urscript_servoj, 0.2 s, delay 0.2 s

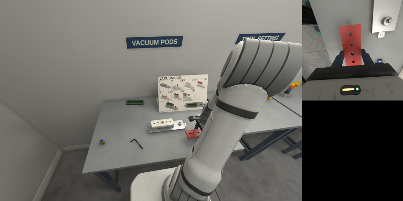R joints 39 16 135 0 29 -128, 339 -225 69, 0 0 -100, 100 -2 0, 54. Torso joints 513. Base. Camera 6 138 691, 74 -11 -67, -15 -99 0
servoj([0.6804, 0.2783, 2.3562, 0.0034, 0.5072, -2.2311])
rq_move(130)
set_torso([0.513])
set_base([0.000, 0.000, 0.0000])

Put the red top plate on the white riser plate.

servoj([0.3954, 0.1274, 2.4711, 0.0049, 0.5439, -1.9523])
rq_move(153)
set_base([0.000, 0.000, 0.0005])
